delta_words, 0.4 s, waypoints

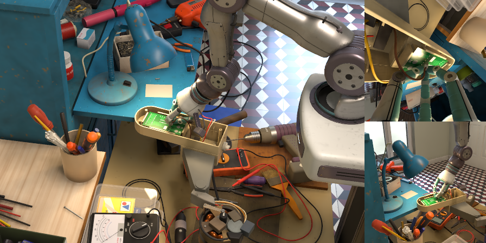R 16 1063 1146, -50 84 22, -83 -53 14, 0, tips 0 -10 123, 8 5 122, 0 0 122. Camera 1103, 3 68 73, 100 -4 0

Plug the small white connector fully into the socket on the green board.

R up 2 near 1 tipaway 0 open 9t500497500i503502501m490505500
